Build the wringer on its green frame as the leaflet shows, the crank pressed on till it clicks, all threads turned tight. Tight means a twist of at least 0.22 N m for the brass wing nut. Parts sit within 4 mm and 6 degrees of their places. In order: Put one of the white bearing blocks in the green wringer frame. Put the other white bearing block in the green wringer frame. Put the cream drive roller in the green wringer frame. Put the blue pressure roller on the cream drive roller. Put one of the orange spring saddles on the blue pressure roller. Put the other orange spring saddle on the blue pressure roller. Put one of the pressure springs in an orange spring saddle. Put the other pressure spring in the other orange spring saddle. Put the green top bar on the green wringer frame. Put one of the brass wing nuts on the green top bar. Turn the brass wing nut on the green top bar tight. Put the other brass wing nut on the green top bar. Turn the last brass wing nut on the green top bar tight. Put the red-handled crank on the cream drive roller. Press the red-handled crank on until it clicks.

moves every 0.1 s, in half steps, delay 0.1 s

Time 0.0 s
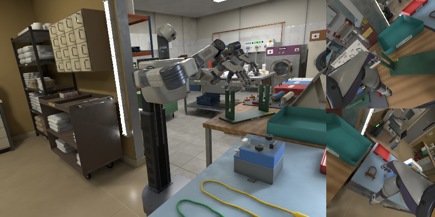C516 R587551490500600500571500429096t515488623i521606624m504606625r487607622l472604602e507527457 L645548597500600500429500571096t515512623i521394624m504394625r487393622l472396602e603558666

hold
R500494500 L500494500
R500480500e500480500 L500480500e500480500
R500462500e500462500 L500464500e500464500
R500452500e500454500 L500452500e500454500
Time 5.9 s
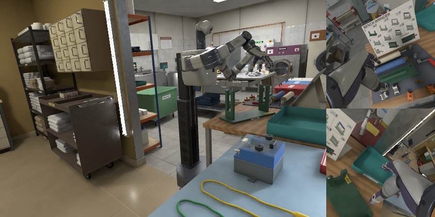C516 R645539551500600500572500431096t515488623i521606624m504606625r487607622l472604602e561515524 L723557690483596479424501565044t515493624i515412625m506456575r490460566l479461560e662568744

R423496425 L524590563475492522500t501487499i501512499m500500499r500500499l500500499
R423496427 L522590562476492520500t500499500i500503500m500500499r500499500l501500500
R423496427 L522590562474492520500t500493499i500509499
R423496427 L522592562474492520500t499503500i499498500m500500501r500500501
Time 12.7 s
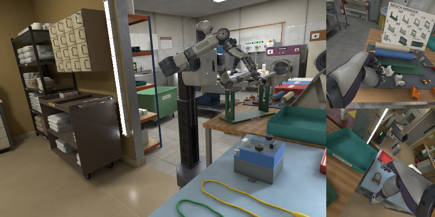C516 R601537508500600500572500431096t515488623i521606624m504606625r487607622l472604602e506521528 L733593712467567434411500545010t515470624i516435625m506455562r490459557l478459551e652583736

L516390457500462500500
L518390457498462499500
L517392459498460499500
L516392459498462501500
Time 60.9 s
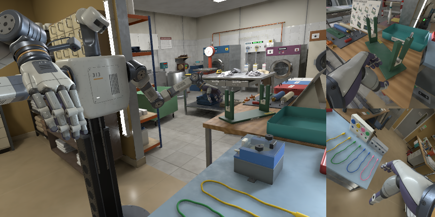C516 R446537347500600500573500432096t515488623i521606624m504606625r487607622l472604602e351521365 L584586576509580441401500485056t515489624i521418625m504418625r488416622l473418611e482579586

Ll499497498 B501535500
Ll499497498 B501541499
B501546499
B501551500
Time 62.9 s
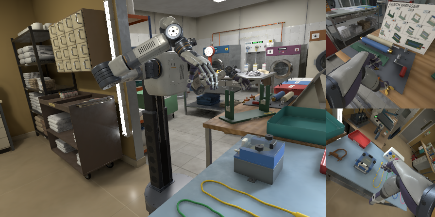C516 R536537439500600500573500431096t515488623i521606624m504606625r487607622l472604602e441521458 L675586668508580440401500487057t515489624i521418625m504418625r488416622l473418611e573579678

B501566500
B501564499
B501560499
B501556500
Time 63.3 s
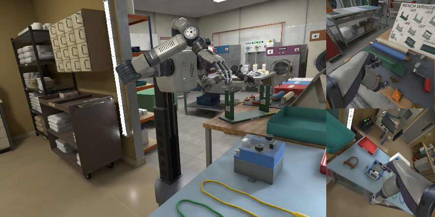C516 R555537460500600500573500431096t515488623i521606624m504606625r487607622l472604602e460521478 L694586688508580440401500487057t515489624i521418625m504418625r488416622l473418611e592579699

B501550500
B501545500
B501540499
B501535500
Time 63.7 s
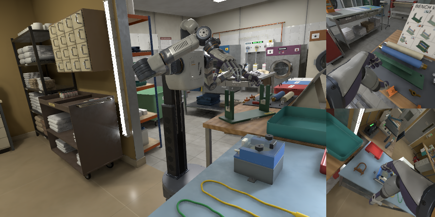C516 R570536475500600500573500431096t515488623i521606624m504606625r487607622l472604602e475521494 L710587704508580440401500487057t515489624i521418625m504418625r488416622l473418611e607579714

B500530500
B500524500
B501518500
B501512500
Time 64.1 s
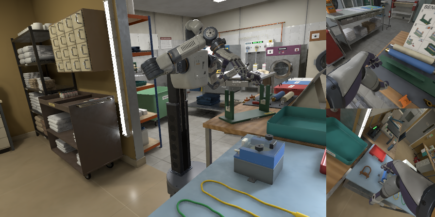C516 R579536485500600500573500431096t515488623i521606624m504606625r487607622l472604602e484521503 L719587713508580440401500487057t515489624i521418625m504418625r488416622l473418611e617579724

hold
hold
hold
hold
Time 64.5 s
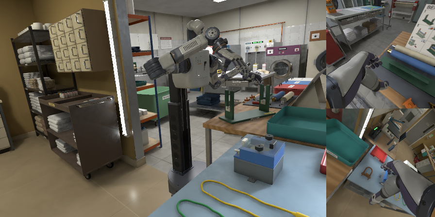C516 R581537487500600500573500431096t515488623i521606624m504606625r487607622l472604602e487521505 L722587715508580440401500487057t515489624i521418625m504418625r488416622l473418611e619579726

hold
hold
hold
hold
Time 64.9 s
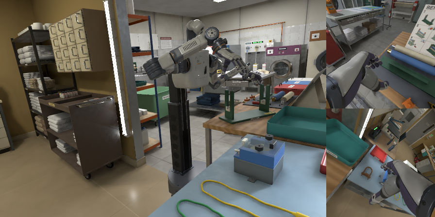C516 R581537486500600500573500431096t515488623i521606624m504606625r487607622l472604602e486521505 L721586715508580440401500487057t515489624i521418625m504418625r488416622l473418611e619579725

L515502469508512500500
L534506437518526501500
L547508420523532500500
L545508421523532500500
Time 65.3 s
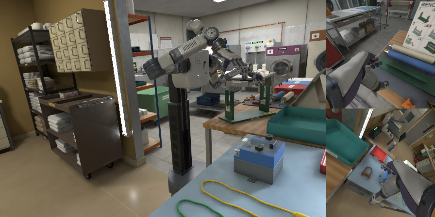C516 R581536486500600500573500431096t515488623i521606624m504606625r487607622l472604602e487521505 L724587709503583445400500496057t515489624i521418625m504418625r488416622l473418611e623577726

L543508420523532498500
L541506420524532496500
L541508420522532494500
L541508420521532493500
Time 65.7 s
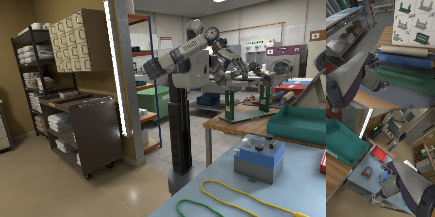C516 R581537486500600500573500431096t515488623i521606624m504606625r487607622l472604602e487521505 L733589693492591460402500518057t515489624i521418625m504418625r488416622l473418611e635570725

L543508420521530493500
L541508420521530491500
L539508419520532489500
L539508419520532489500
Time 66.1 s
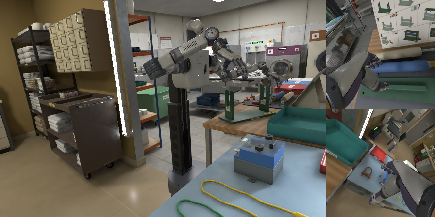C516 R581537486500600500573500431096t515488623i521606624m504606625r487607622l472604602e487521505 L741591678489597477408499539057t515489624i521418625m504418625r488416622l473418611e648562721

L541508420518532486500
L538510421518532486500
L536512421516532486500
L535510425516528486500
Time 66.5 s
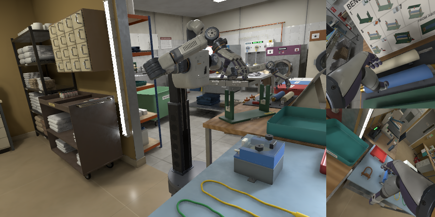C516 R581537486500600500573500431096t515488623i521606624m504606625r487607622l472604602e487521505 L749593663494599492420500559057t515489624i521418625m504418625r488416622l473418611e659558711

L524504451511518491500
L510500480504508495500
hold
L498500501
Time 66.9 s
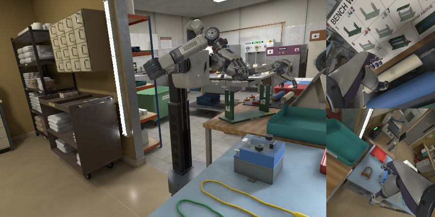C516 R581537486500600500573500431096t515488623i521606624m504606625r487607622l472604602e487521505 L755594652500600501429499570057t515489624i521418625m504417625r488416622l473418611e665558701

hold
L500510500
L500530500
L500544500
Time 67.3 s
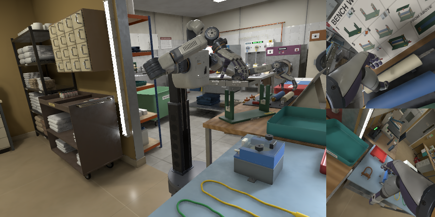C516 R581537486500600500573500431096t515488623i521606624m504606625r487607622l472604602e487521505 L755595653500600500429500570057t515489624i521418625m504417625r488416622l473418611e665559702

L499546502
L499542502
L498536499499498502500
L500530500
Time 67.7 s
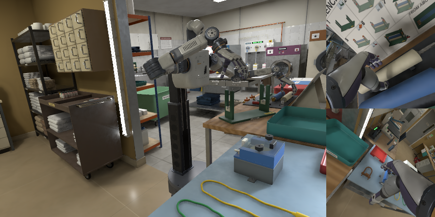C516 R581537486500600500573500431096t515488623i521606624m504606625r487607622l472604602e487521505 L755603653500600500428500570057t515489624i521418625m504417625r488416622l473418611e663562701

L499528502500500500500
L500520500
L500510500
hold
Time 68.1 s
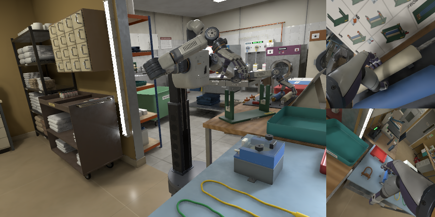C516 R581537486500600500573500431096t515488623i521606624m504606625r487607622l472604602e487521505 L754609653500600500428500570057t515489624i521418625m504417625r488416622l473418611e663564700

hold
hold
Lt500494500i500505500m500505500r500505500l499496498
Ll499496498
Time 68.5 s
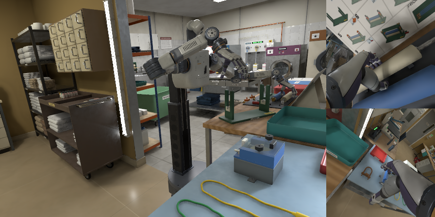C516 R581537486500600500573500431096t515488623i521606624m504606625r487607622l472604602e487521505 L755609653500600500428500570057t515489624i521418625m504417625r488416622l473418611e663564700

Li500505500m500505500r500505500l499496498
Lt500496500i500505500m500505500r500505500l499496498
Lt500496500m500505500r500506500l499496498
Li500504500m500505500r500506500l499492498
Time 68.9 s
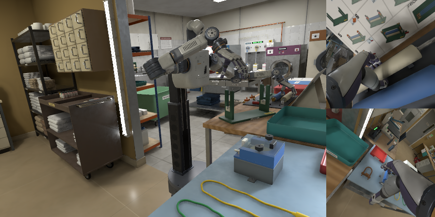C516 R581537486500600500573500431096t515488623i521606624m504606625r487607622l472604602e487521505 L755609653500600500428500570045t515483624i521423625m504423625r488423622l473418611e663564700

Lt500501500i500499500m499500500r500505500l499491498
Lt501485498i500506499m500503499r500503499l500494498
Lt502468492i500515497m500507498r500505499
Lt504459486i500521495m501511497r500507498l499500500
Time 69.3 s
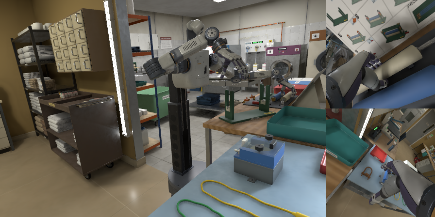C516 R581537486500600500573500431096t515488623i521606624m504606625r487607622l472604602e487521505 L755609653500600500428500570042t515482624i521426625m504426625r487426622l473412609e663564700

L500494500l499499500
L500482500t503460485i499523494m501514496r501508498
L501462498
L501438498
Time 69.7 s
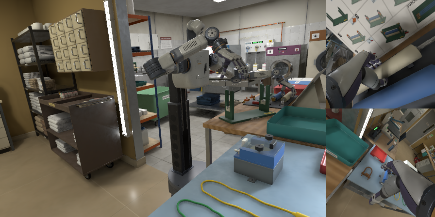C516 R581537486500600500573500431096t515488623i521606624m504606625r487607622l472604602e487521505 L754609653499600500428500570038t516480624i521427625m504426625r487426622l472413610e663564700

L498438499m500513496
L498458501
hold
hold
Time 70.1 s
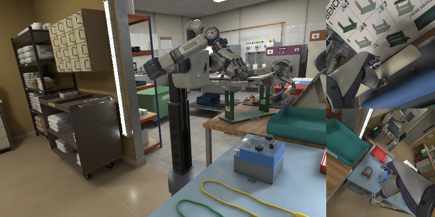C516 R581537486500600500573500431096t515488623i521606624m504606625r487607622l472604602e487521505 L754600653500600500428500570038t517480624i520427625m504427625r488427622l472412610e664561701

L500494500
hold
L498492499
L498492499
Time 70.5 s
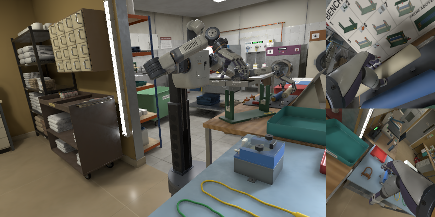C516 R582537486500600500573500431096t515488623i521606624m504606625r487607622l472604602e487521505 L755600653500600500428500570038t517480624i520427625m504427625r488427622l472412610e664561701

L497492497
hold
Lt501459484m501512496r500506499
L498492501
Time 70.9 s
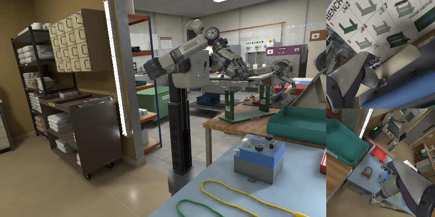C516 R581537486500600500573500431096t515488623i521606624m504606625r487607622l472604602e487521505 L754599653500600500428500570038t517480624i520427625m504427625r488427622l472412610e664561701

hold
L498492499
L486482490500512500500
L470466479501526502500
L462454473503536503500
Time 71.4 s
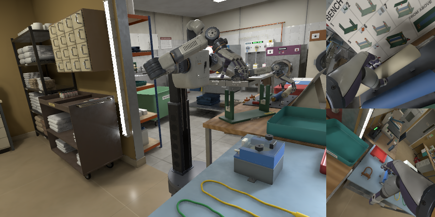C516 R582537486500600500573500431096t515488623i521606624m504606625r487607622l472604602e487521505 L754598652499600500430500571038t517480624i520427625m504427625r487427622l472412610e664560702

L458452472503540503500t500460484r501507498
L458454472503540503500
L458454472503538503500
L460454472503538503500
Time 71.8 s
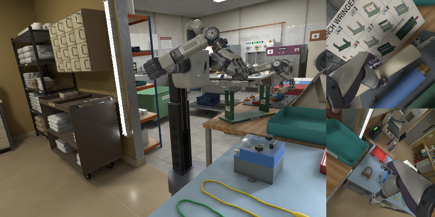C516 R581537486500600500573500431096t515488623i521606624m504606625r487607622l472604602e487521505 L746590647498600502451497587038t516480624i520427625m504427625r487427622l472412610e665558701

L460456472504538501500
L458456470504538501500
L457454469503538503500
L458454470503540503500
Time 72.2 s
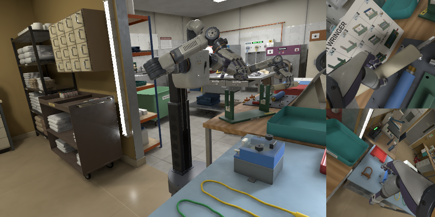C516 R581537486500600500573500431096t515488623i521606624m504606625r487607622l472604602e487521505 L738582641498600506476494597038t516480624i520427625m504427625r487427622l472412610e668555699

L458454472504540501500
L458456472504538501500
L458454472504538501500
L458454472504538501500
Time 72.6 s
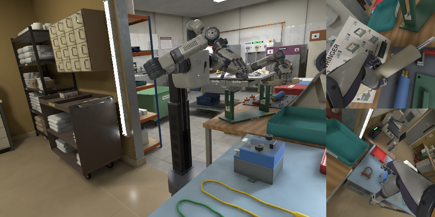C516 R581537486500600500573500431096t515488623i521606624m504606625r487607622l472604602e487521505 L730574635499600509503491600038t516480624i520427625m504427625r488427622l472412610e671553695

L460454472502538499500e514478481
L458456472504538499500e516466488
L457456474504538499500e517458492
L458456472504538501500e513462489
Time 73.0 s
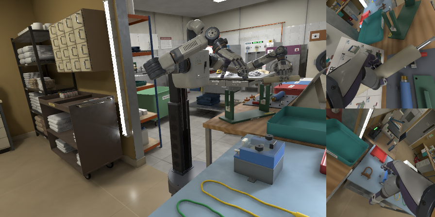C516 R581537486500600500573500431096t515488623i521606624m504606625r487607622l472604602e487521505 L722566629502599512530488595038t516480624i520427625m504427625r488427622l472412610e674549691

L458454472502538501500e514460487
L458454472502538499500e514458485
L460456472502536499500e512460485
L457456474502538499500t499460484i500523493r501506499e514458479
